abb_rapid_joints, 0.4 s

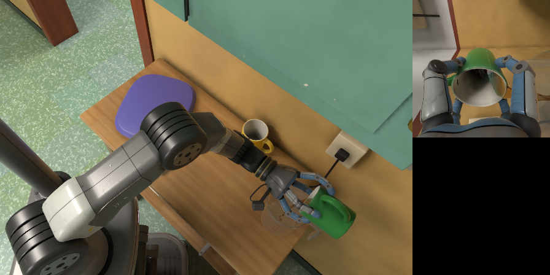R joints -33 63 87 -102 79 16, 550 87 221, 76 -65 -7, 43 57 -70, 70, tips 0 -41 123, 39 0 123, 0 42 123, -46 0 123. Torso joints 330. Camera 276 -121 918, 3 49 -87, 100 -3 2
MoveAbsJ [-33.4,63.1,86.8,-102.0,78.5,16.3], vmax, fine, tool0;
g_MoveTo 69.8;
Set_thumb [0.0,-41.3,122.6];
Set_index [38.9,0.0,122.5];
Set_middle [0.0,42.0,122.7];
Set_ring [-45.9,0.0,122.8];
Set_torso [330.3];

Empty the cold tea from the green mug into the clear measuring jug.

MoveAbsJ [-34.3,68.4,83.9,-106.0,88.2,19.1], vmax, fine, tool0;
g_MoveTo 55.2;
Set_thumb [0.0,-6.3,108.6];
Set_index [-9.1,2.0,95.6];
Set_middle [1.0,-7.1,96.7];
Set_ring [5.1,2.0,98.8];
